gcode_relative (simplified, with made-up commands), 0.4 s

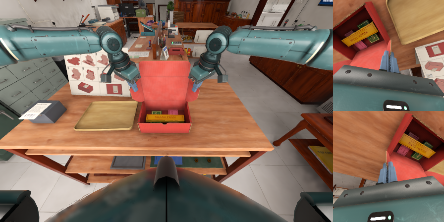R 538 -132 190, 23 11 -97, -62 78 -6, 3. L 540 147 190, 23 -11 -97, 62 78 6, 2. Base. Head 0 46. Camera 110 0 480, 70 0 -71, 0 -100 0

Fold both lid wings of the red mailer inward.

T1 G91 G1 X-12.1 Y10.7 Z-3.8 A2.5 B-2.5 C-15.9 S3.6
T2 G91 G1 X-11.6 Y-10.7 Z-2.8 A-2.4 B-2.7 C16.0 S3.6
